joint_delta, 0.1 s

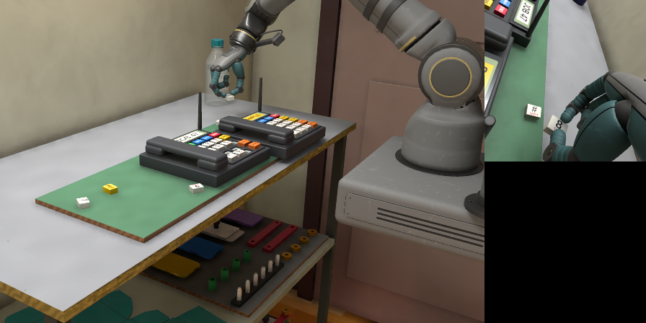R joints -7 48 -39 78 68 81 -107, 536 -47 772, -12 7 -99, 47 88 0, 5, tips 15 26 90, 15 49 92, 6 37 56. Torso joints 384. Base. Camera -121 992 1094, 47 -80 -36, -85 -52 4

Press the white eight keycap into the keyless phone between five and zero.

R493462489484474529543495t500506498i501493497m500500499 B500500500
